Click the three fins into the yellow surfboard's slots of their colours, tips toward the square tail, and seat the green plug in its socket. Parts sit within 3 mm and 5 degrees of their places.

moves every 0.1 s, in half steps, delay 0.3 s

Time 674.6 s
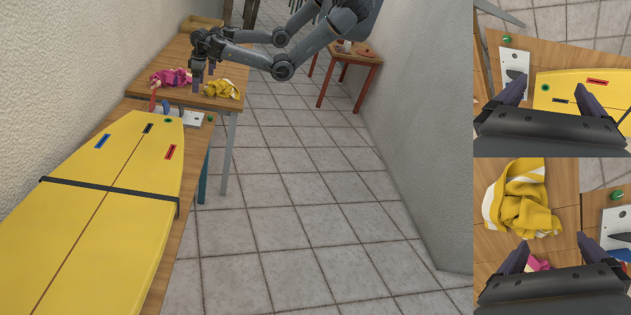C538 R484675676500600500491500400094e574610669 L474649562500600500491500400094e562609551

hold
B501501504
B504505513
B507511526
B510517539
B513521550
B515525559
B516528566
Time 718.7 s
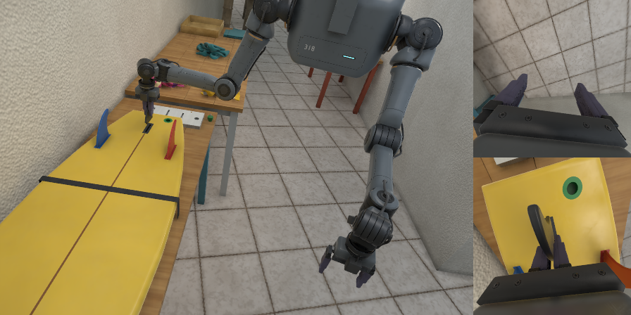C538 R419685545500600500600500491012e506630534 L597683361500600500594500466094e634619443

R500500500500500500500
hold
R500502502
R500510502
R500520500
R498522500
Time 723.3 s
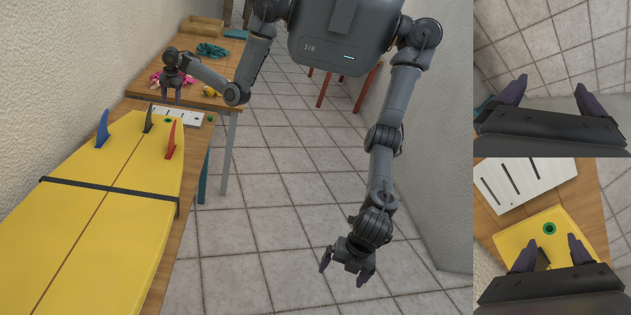C538 R446675572499600500592501461060e519634526 L597683361500600500594500466094e634619443

R573510576502542500500
R575510575502542500500
R575512575500542500500
R572518574500542500500
R570524572502542500500
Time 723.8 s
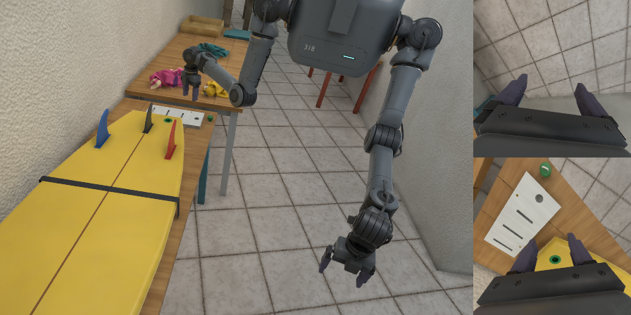C538 R467678593500600500569500428060e525635528 L597683361500600500594500466094e634619443

R562546564501540498500
R551570552500536498500
R534586533500526500500
R521590518502516500500
R508572506502508500500
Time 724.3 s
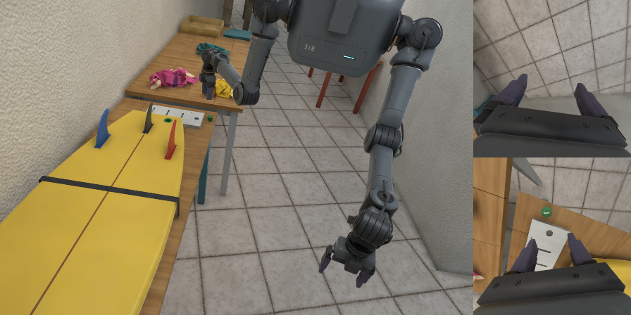C538 R485687612500600500536500407060e530635536 L598683361500600500594500466094e634619443

R503546503
R498522500
hold
hold
hold
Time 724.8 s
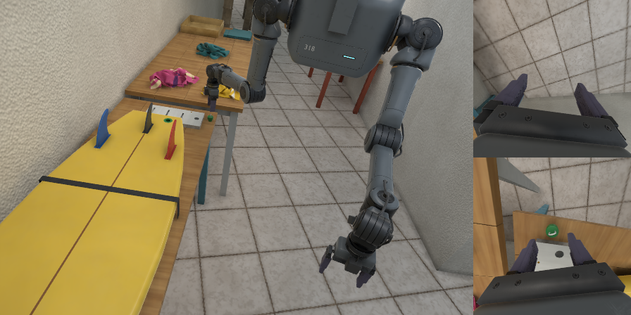C538 R490705616500600500526500403060e535635540 L597683361500600500594500466094e634619443

R500514500
R500530498
R500550498
R500562498
R502550500
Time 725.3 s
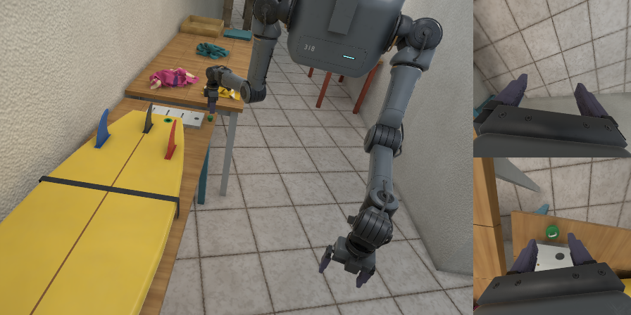C538 R489709616500600500526500403060e535635541 L597683361500600500594500466094e634619443

R500530500500500502460
R498516500500500502460
R498506500500500500460
hold
R500500500
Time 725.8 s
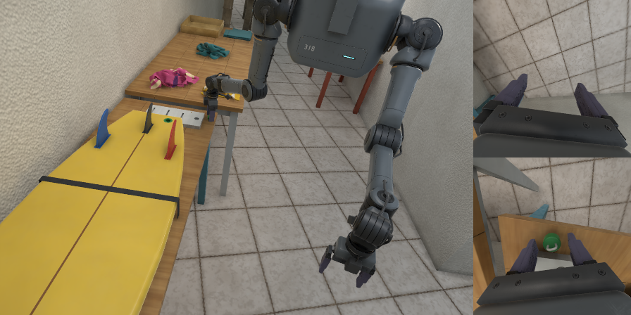C538 R489720616500600500526500403060e536634545 L597683361500600500594500466094e634619443

R500500500500500500460
R500500500500500500466
hold
hold
hold
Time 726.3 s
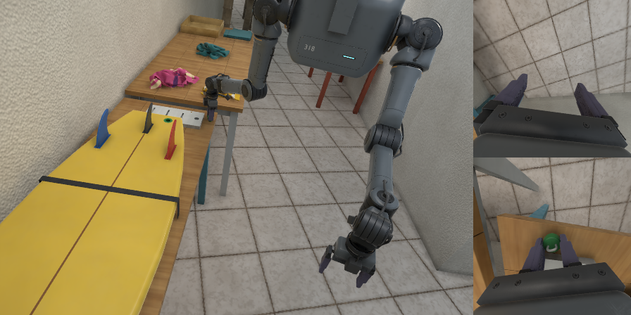C538 R489720616500600500526500403032e536634545 L597683361500600500594500466094e634619443

hold
R500486500
R500468500
R502444500
R500422500
R497404497
R490398490
R471410472498502500500
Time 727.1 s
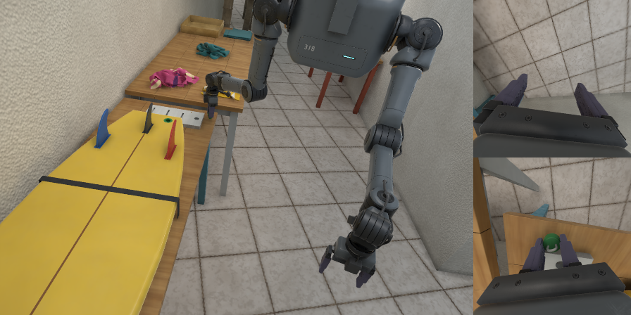C538 R489711616500600501526501403032e535635541 L598683361500600500594500466094e634619443

R450430452498506500500
R434456435500514498500
R426476427500520498500
R423490425500522500500
R421496426499524502500
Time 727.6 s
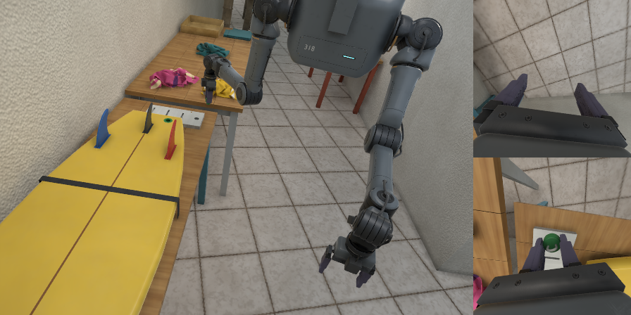C538 R481688608499600500522500403032e531635533 L597683361500600500594500466094e634619443

R421500426499524502500
R421500426500524500500
R421500426500524500500
R421500426498522500500
R424504427499518502500
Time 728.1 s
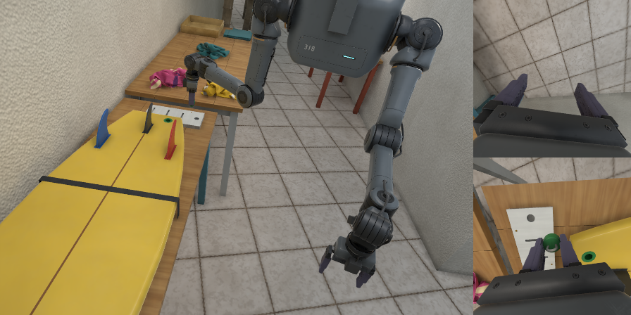C538 R460686588500600500500500400032e531635533 L597683361500600500594500466094e634619443

R431510432500514502500
R454520453500508500500
R476526477
R490518494
hold
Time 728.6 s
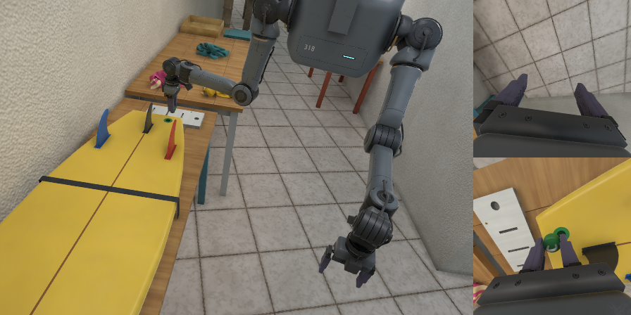C538 R440687568500600501483501401032e525635536 L597683361500600500594500466094e634619443

hold
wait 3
R502500500
hold
hold
hold
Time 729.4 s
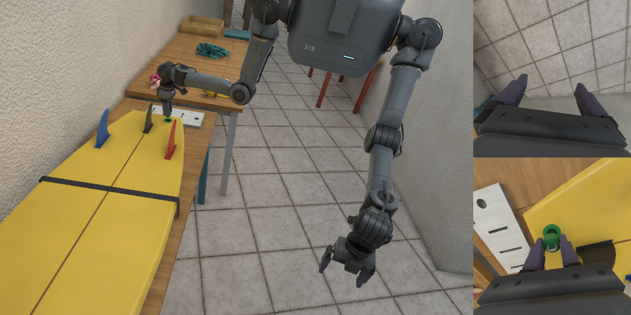C538 R438690567500600500483500401032e524634536 L597683361500600500594500466094e634619443

R500516502
R500530502
R500530500
R498524500
R498522500
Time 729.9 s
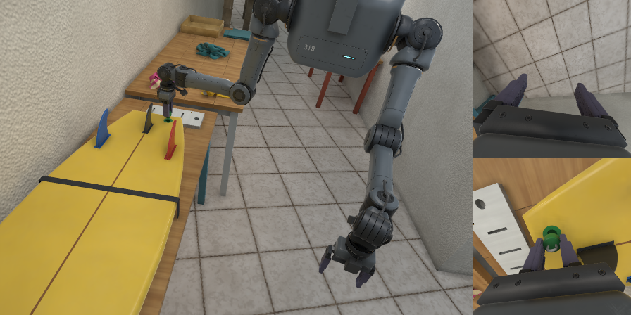C538 R439694567500600500483500401032e524634536 L597683361500600500594500466094e634619443

R500520500
R500520500
R500524500
R500526500
R500524500
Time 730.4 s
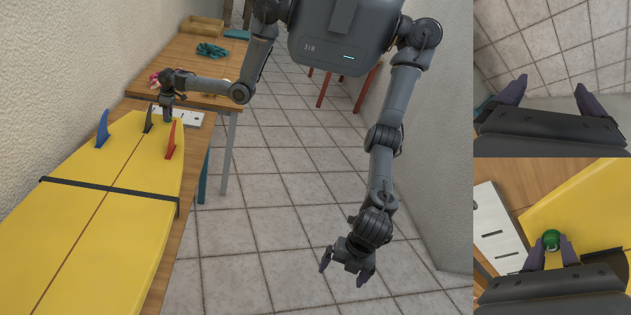C538 R438699567500600500483500401032e523634537 L597683361500600500594500466094e634619443

R502524500
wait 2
R502512500
R500500500
R500496500
hold
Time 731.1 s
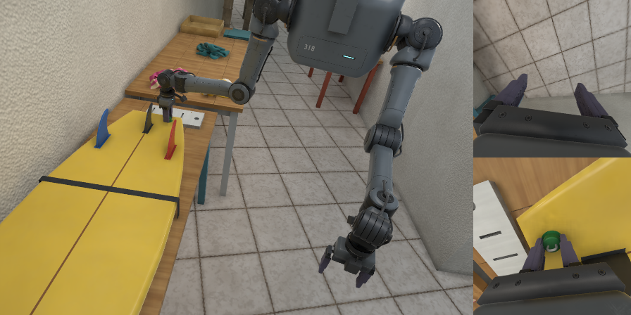C538 R438700567500600500483500401032e523634537 L597683361500600500594500466094e634619443

hold
R500496500500500500528
hold
hold
hold
hold
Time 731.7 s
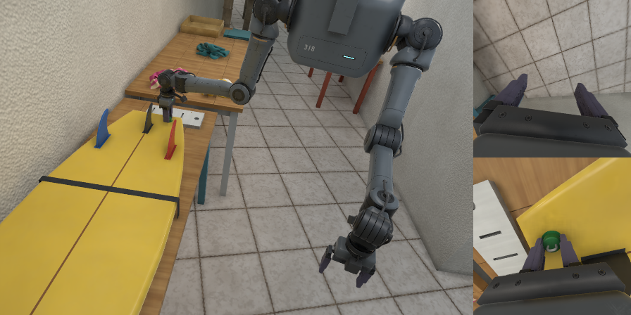C538 R438700567500600500483500401032e523634537 L597683361500600500594500466094e634619443

hold
hold
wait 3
Re496500491
hold
R499496496
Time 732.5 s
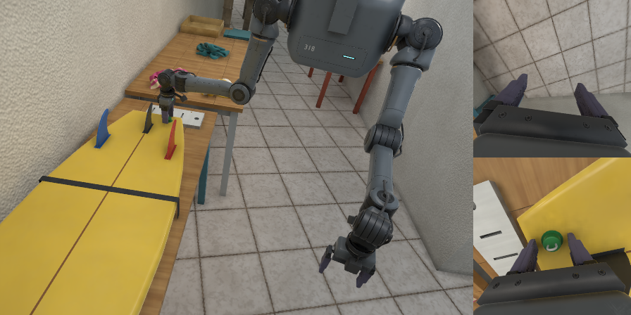C538 R438699567500600500483500401060e523634537 L597683361500600500594500466094e634619443

R500482502
R500462502500500502500
R498436500501500506500
R499416506504500509500
R500412527504500509500e512500524
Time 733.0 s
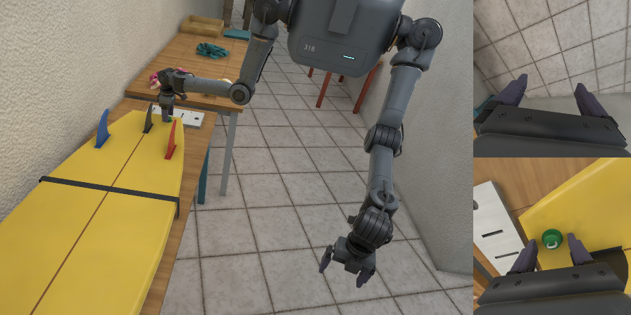C538 R438695567499600500483500402060e523634536 L597683361500600500594500466094e634619443

R503420547503500505500
R503438567503500503500
R504460571
R506478554
R503490532
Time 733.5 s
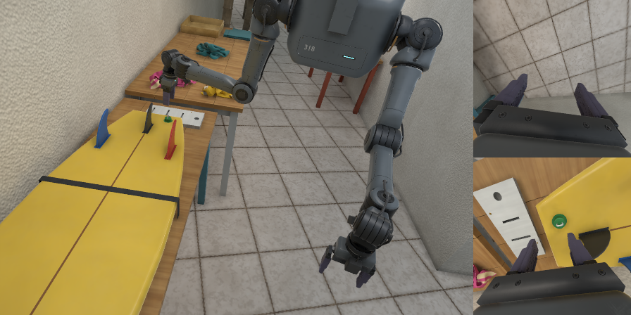C538 R439674577492600504483502402060e525634541 L597683361500600500594500466094e634619443

R501498514
hold
hold
hold
hold
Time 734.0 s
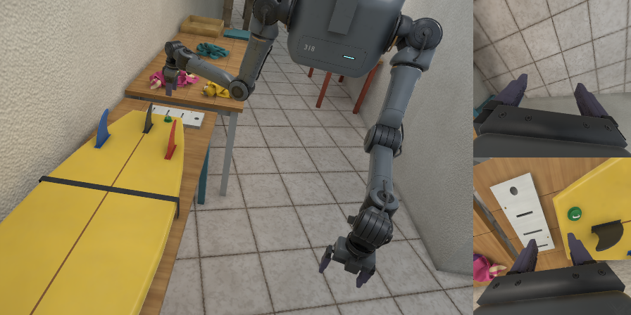C538 R439671585492600504483502402060e523634543 L597683361500600500594500466094e634619443

hold
R500500498
hold
hold
hold
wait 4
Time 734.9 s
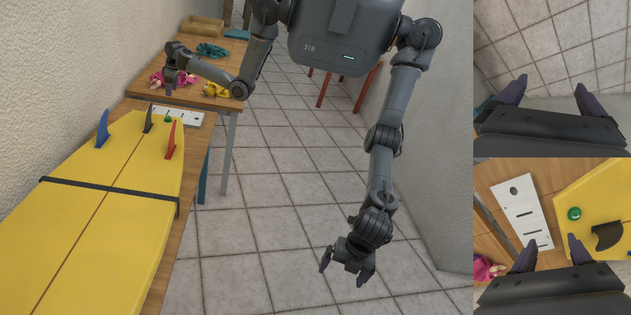C538 R439671585492600504483502402060e523634544 L597683361500600500594500466094e634619443

hold
hold
hold
hold
hold
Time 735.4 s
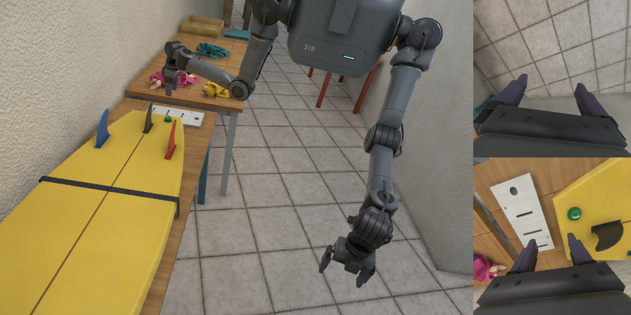C538 R439671585492600504483502402060e523634544 L597683361500600500594500466094e634619443

done
